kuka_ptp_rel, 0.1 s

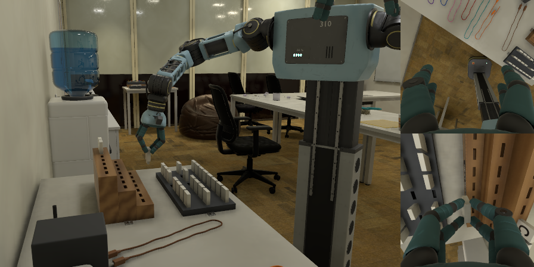R joints 30 77 -53 102 62 -64 60, 439 -433 168, 18 -11 -98, 83 -51 21, 6, tips 19 -11 130, 19 11 130, -19 11 131, -19 -12 131. L joints 138 36 -122 78 -54 98 -56, 503 232 562, 0 0 -100, 0 -100 0, 112, tips 19 66 131, 19 -66 131, -19 -66 131, -19 66 131. Torso joints 821. Base. Camera 1240 457 468, -76 -62 -20, -64 77 1

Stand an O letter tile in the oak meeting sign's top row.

R: PTP_REL {A1 3.25, A2 -3.09, A3 0.91, A4 -5.64, A5 0.20, A6 -2.88, A7 -4.26}
R: GRIP(0.0)
